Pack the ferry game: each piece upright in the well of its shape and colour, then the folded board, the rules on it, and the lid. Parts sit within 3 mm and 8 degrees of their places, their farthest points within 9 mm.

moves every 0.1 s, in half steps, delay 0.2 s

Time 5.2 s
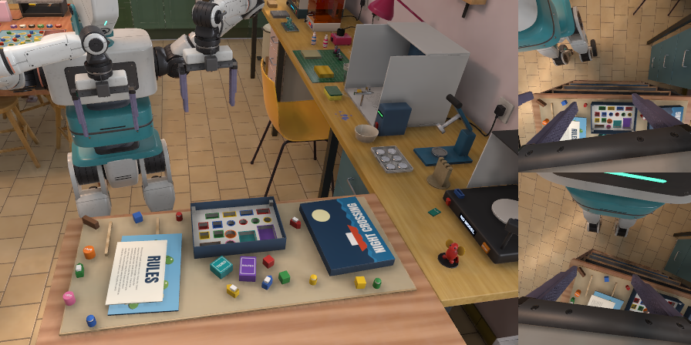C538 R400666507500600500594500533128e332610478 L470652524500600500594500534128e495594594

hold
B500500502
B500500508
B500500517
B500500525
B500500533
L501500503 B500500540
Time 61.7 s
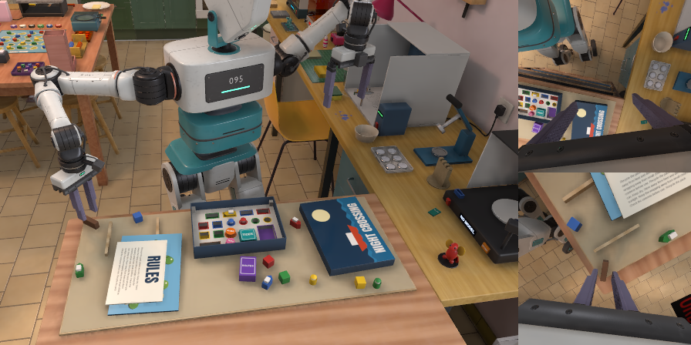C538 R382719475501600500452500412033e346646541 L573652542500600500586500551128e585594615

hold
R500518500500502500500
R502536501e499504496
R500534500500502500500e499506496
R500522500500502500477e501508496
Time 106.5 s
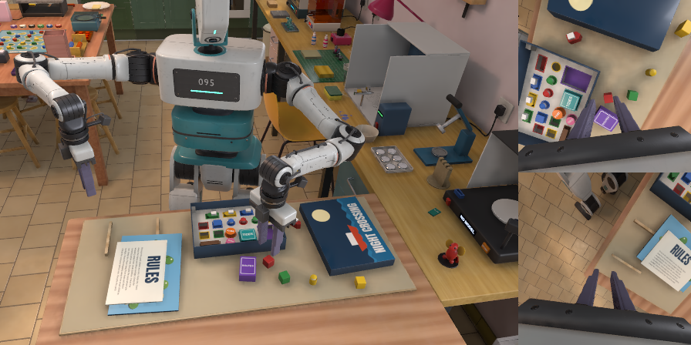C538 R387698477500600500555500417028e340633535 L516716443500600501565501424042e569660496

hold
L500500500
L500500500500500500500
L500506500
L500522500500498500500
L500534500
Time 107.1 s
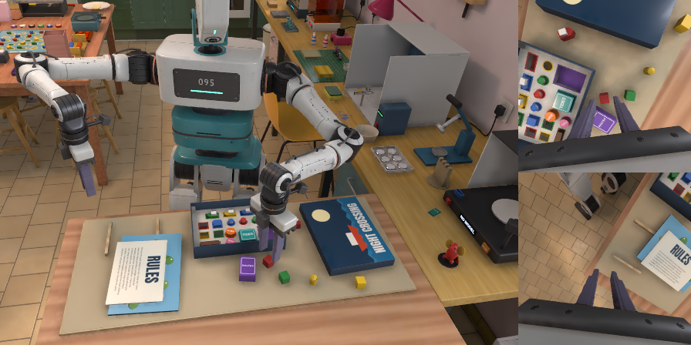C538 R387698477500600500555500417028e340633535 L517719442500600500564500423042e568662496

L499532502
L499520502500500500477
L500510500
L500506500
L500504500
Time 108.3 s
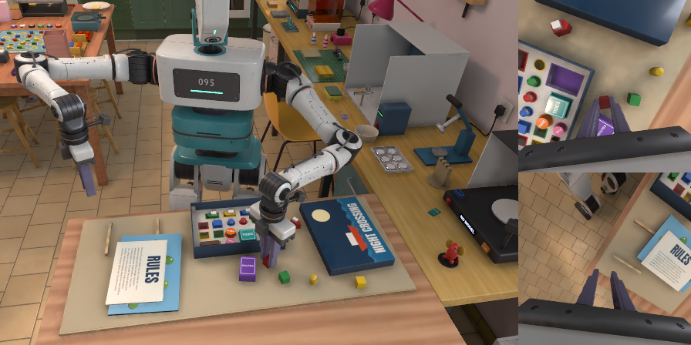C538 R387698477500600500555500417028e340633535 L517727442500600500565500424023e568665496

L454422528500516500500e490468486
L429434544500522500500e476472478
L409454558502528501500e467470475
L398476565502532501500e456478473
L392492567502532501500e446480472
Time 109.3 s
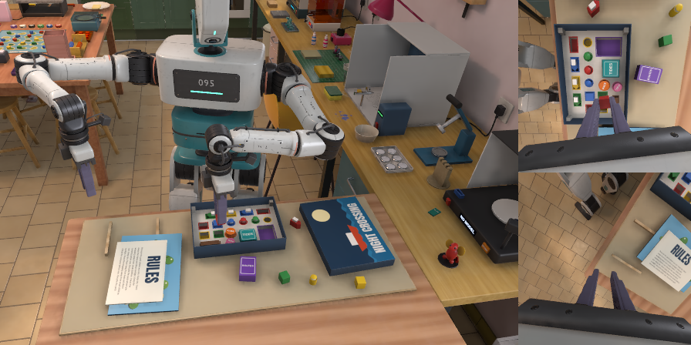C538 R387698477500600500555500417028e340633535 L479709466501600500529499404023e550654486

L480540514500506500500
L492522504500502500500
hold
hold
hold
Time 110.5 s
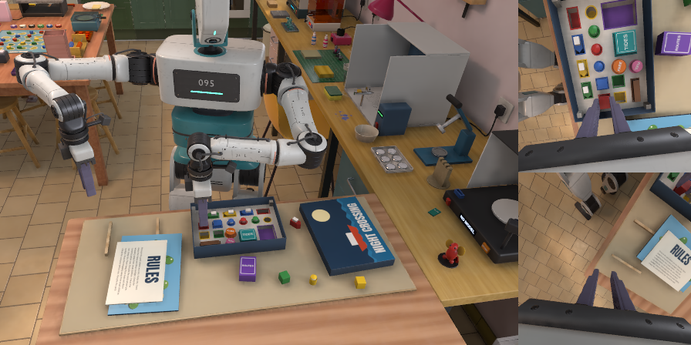C538 R387698477500600500555500417028e340633535 L468721474500600500518500402023e542660485

L500512500
L500512500
L500512500
L500512500
L500508500
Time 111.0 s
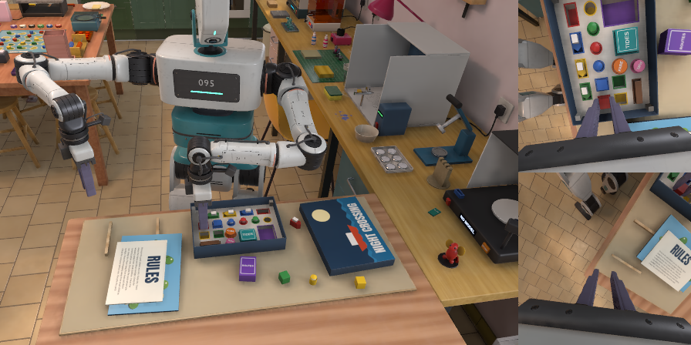C538 R387698477500600500555500417028e340633535 L468724474500600500518500402023e542662485

L500504500
hold
hold
L500500500500500500510
L500500500500500500505
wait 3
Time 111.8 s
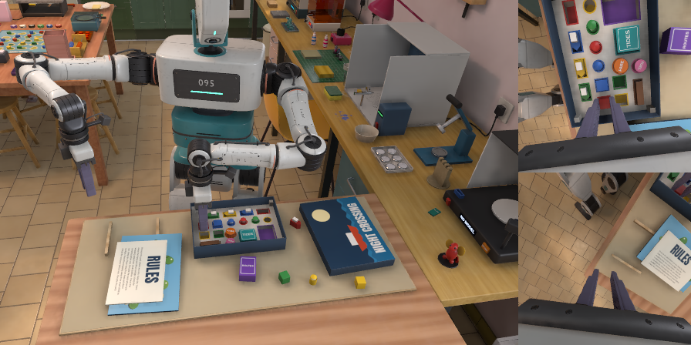C538 R387698477500600500555500417028e340633535 L468726474500600500518500402023e542663485

hold
hold
hold
hold
hold
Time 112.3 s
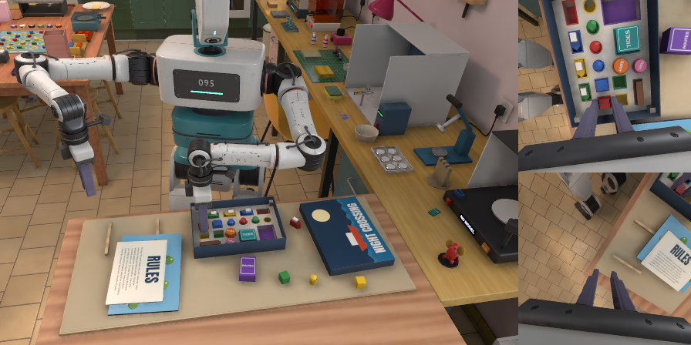C538 R387698477500600500555500417028e340633535 L468726474500600500518500402028e542663486

L500492500
L500474500
L511460493
L535460479
L565466462500500500503
L591472450e572476518
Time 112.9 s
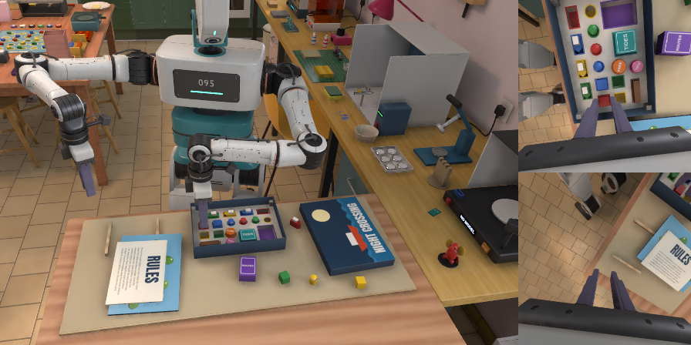C538 R387698477500600500555500417028e340633535 L469721473500600500518500402028e542660485

L605480440500498500507e578476524
L608486437500496500500
L608490437500496500503
L609492435
L611498436501498498500
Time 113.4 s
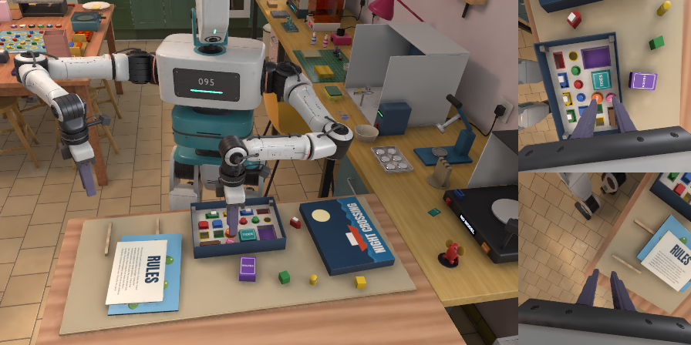C538 R387698477500600500555500417028e340633535 L493714459500600500520500402035e561655490

L610500438
L608504437498496499500
L608506437
L605512440e512490507
L595518445
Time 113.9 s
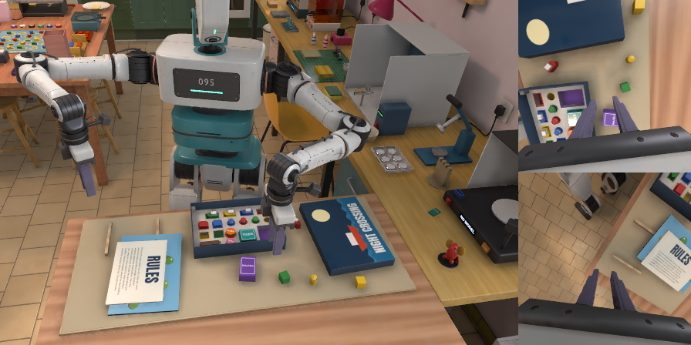C538 R387698477500600500555500417028e340633535 L523713441499600501522501402038e573653497

L576522455499498497500
L549524471
L523520483
L508512495498500499500
hold
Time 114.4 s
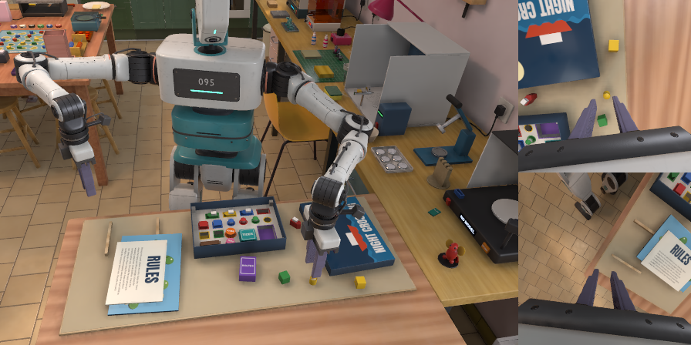C538 R387698477500600500555500417028e340633535 L545717429500600501524501403038e574653498

hold
hold
L496516499
L496532501
L497534501
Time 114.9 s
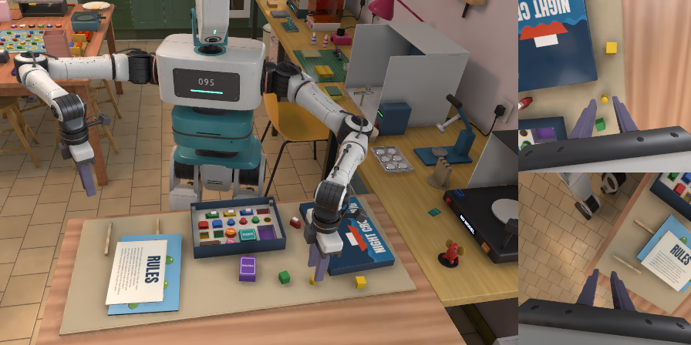C538 R387698477500600500555500417028e340633535 L547719427500600500523500403038e574653498

L500524500500500500476
L500514500
L500508500
hold
hold
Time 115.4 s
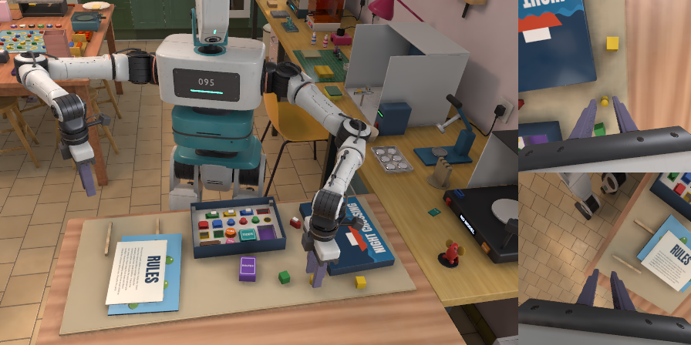C538 R387698477500600500555500417028e340633535 L547726427500600500523500403038e573656498

hold
hold
hold
hold
L497482508
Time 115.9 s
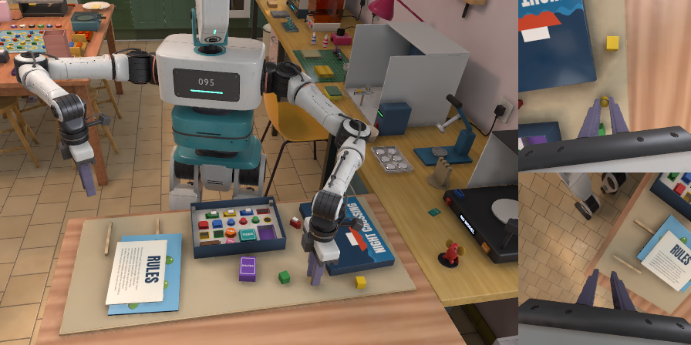C538 R387698477500600500555500417028e340633535 L547727427500600500523500403019e573656498

L491462520
L475450546500502500500
L456446573
L447450592502502501500e538482531
L443460603502504501500e534480529
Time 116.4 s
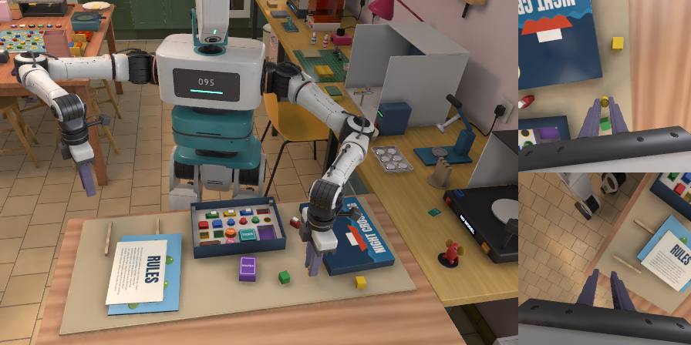C538 R387698477500600500555500417028e340633535 L544720433500600499523499403019e577654500

L441470608
L441478610504504501500
L439490610
L439506608504502501500
L447528593502502501500
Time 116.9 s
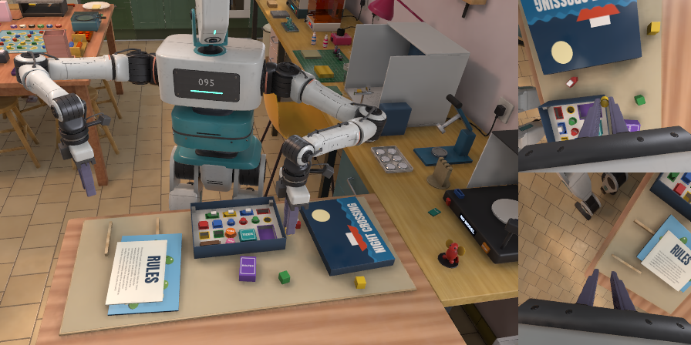C538 R387698477500600500555500417028e340633535 L529709460500600499520498402019e586651508

L459544572502502501500
L475548544504502501500
L489542519
L495524507
hold
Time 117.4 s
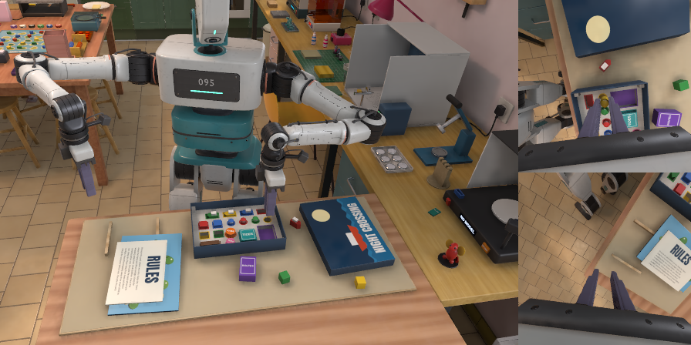C538 R387698477500600500555500417028e340633535 L517717482500600500518500402019e586655510

L500500500
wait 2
L501502498
L501506498
L501510498
L500510500
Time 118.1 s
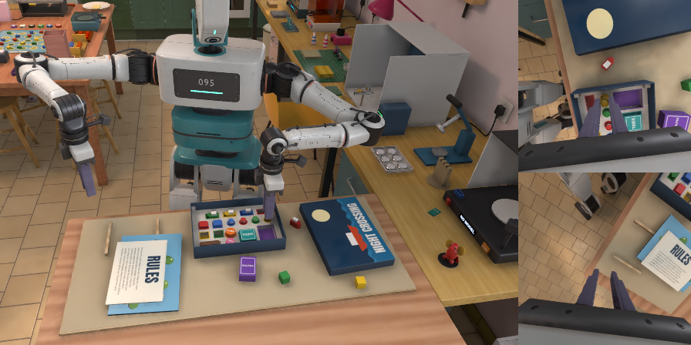C538 R387698477500600500555500417028e340633535 L516720483500600500518500402019e586656510

L500510500
L500512500
L500512500
L500510500
L500510500
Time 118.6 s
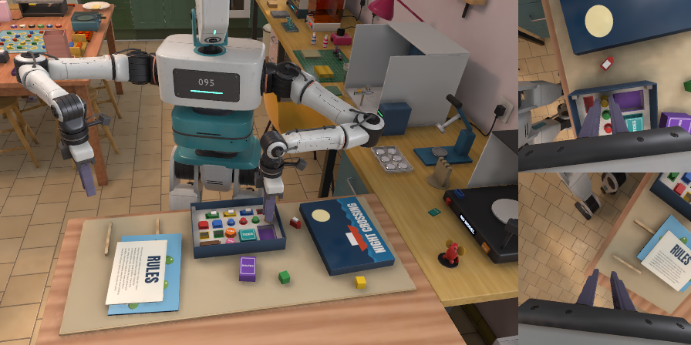C538 R387698477500600500555500417028e340633535 L516723483500600500518500402019e586657510

L500510500
hold
hold
hold
hold
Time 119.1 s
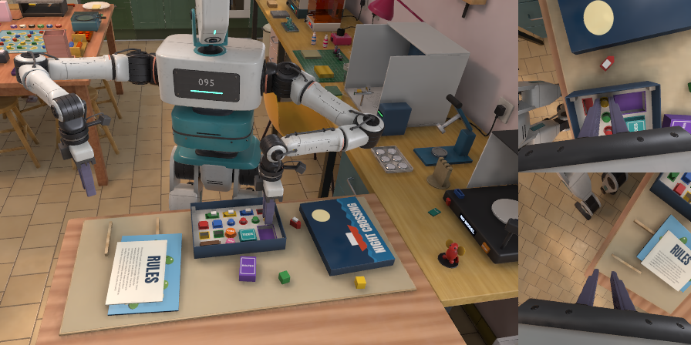C538 R387698477500600500555500417028e340633535 L516726483500600500518500402019e586658510

L500500500500500500510
L500500500500500500505
hold
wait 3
L500490500
L500474500
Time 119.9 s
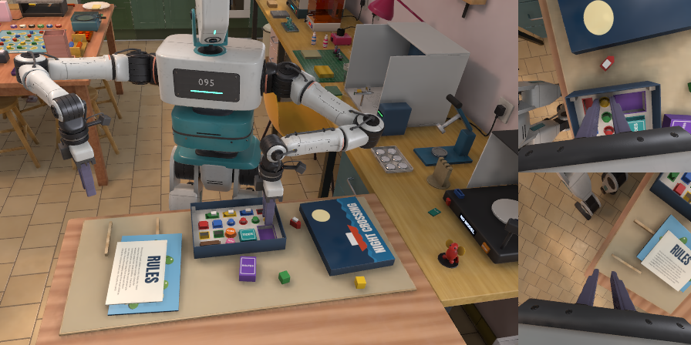C538 R387698477500600500555500417028e340633535 L516726483500600500518500402024e586658510

L503460486
L507454464500496500500
L513460436500492500506e491476484
L518470409500490500500
L522478393500488500512
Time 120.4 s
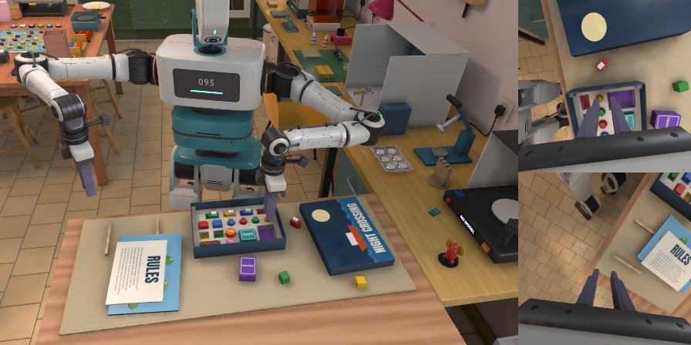C538 R387698477500600500555500417028e340633535 L517717477500600500520500402024e586656509

L523486389498486499500
L524496387498484499515
L524502387498484499500
L521510395498488499500
L519520407498490499500
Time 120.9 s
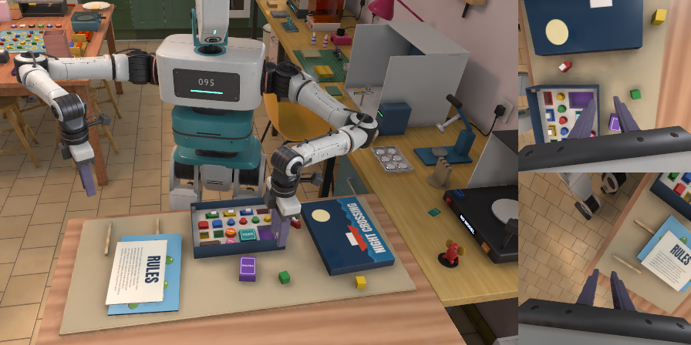C538 R387698477500600500555500417028e340633535 L523713448500600501533501405042e578653501

L515526431496492499500
L509528458496496499500
L505524481
L503512492
hold
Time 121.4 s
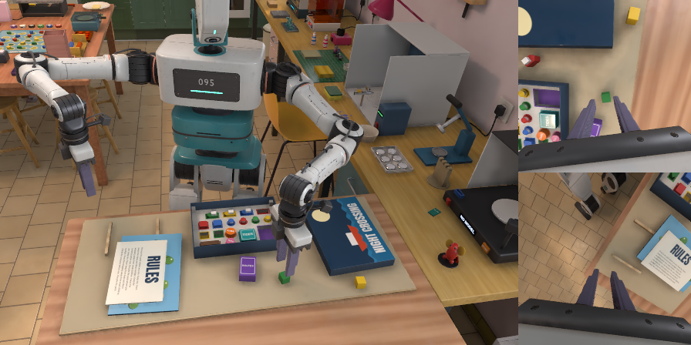C538 R387698477500600500555500417028e340633535 L527718429500600501539501408042e567654493

hold
hold
L500520500500498500500e500500500
L500536500500496500500
L500534500
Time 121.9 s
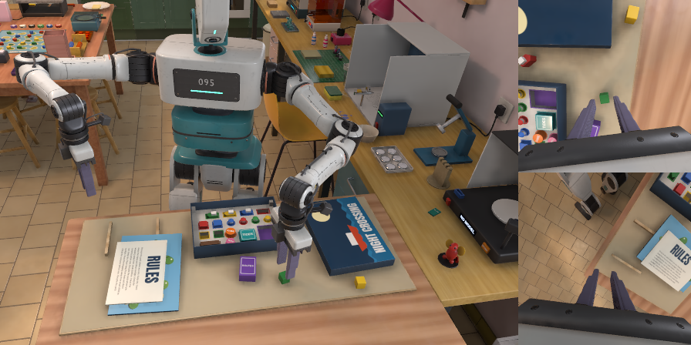C538 R387698477500600500555500417028e340633535 L527719429500600500539500408042e566655493

L500524500500500500477
L500514500
L500508500
hold
hold
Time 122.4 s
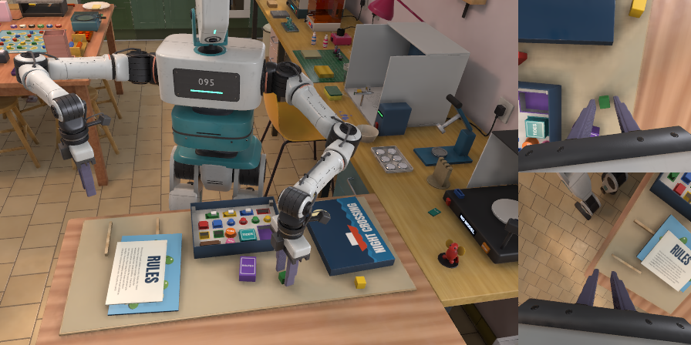C538 R387698477500600500555500417028e340633535 L527726429500600500541500409042e566657493

hold
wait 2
L494482504
L485464512500502500500
L459452530500504500500
L435448549500508500500
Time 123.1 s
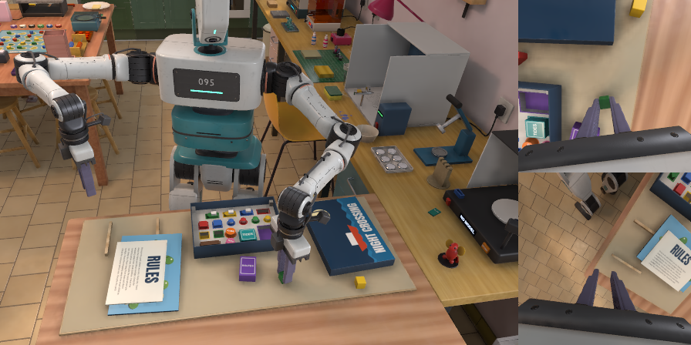C538 R387698477500600500555500417028e340633535 L527726429500600500541500409023e566657493

L420450562500512500500
L411458568502512501500
L408468571503514499500e474488484
L405478574502514501500e468492482
L403490573502514501500e462502482
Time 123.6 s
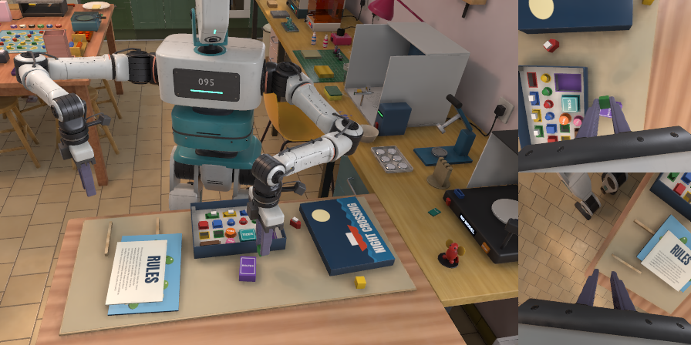C538 R387698477500600500555500417028e340633535 L509712443500600499533499406023e565653492

L407506573502514501500e456510482
L422530561502510501500e457514484
L441546545502508501500e463526491
L465546526e480526497
L485540512499502502500
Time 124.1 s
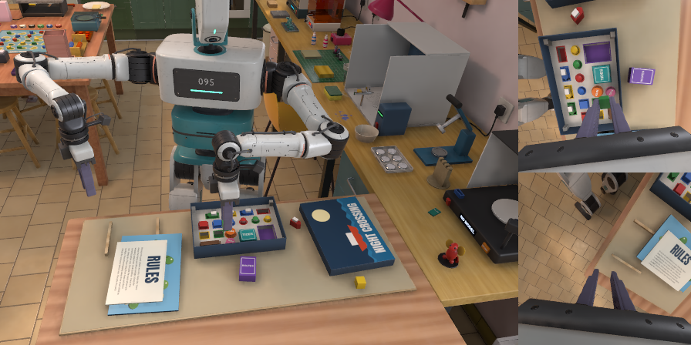C538 R387698477500600500555500417028e340633535 L485712462501600500521499402023e555654487

L497522503499502502500
hold
hold
hold
L500504500
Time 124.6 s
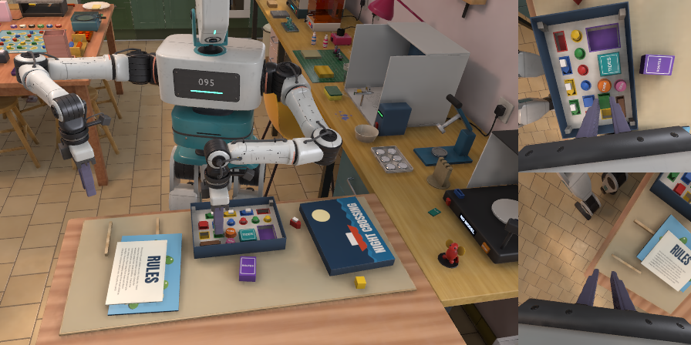C538 R387698477500600500555500417028e340633535 L480720466500600500518500402023e552658487

L500506500
L500510500
L500510500
L500510500
L500510500
L500512500
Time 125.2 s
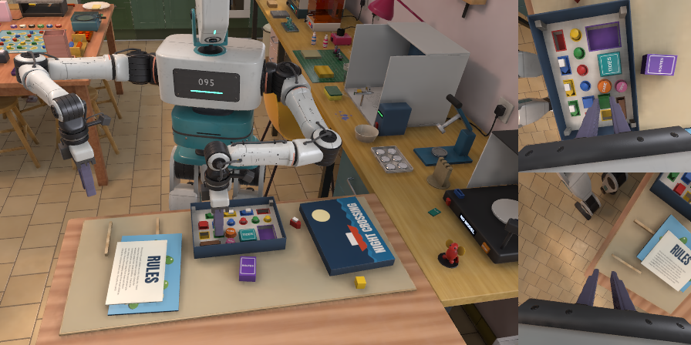C538 R387698477500600500555500417028e340633535 L480722466500600500518500402023e552659487

L500512500
L500512500
L500508500
hold
hold
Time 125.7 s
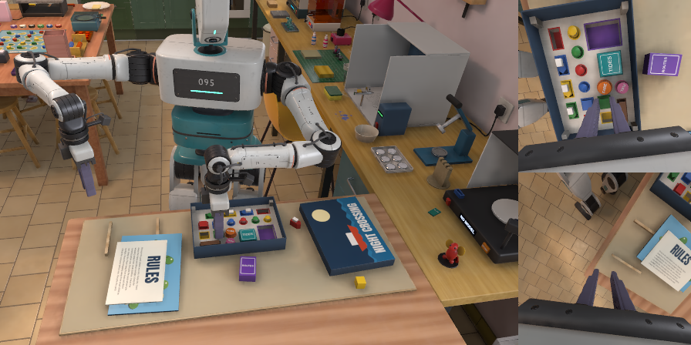C538 R387698477500600500555500417028e340633535 L480725466500600500518500402023e552661488

L500500500500500500510
L500500500500500500505
hold
hold
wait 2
L500496500
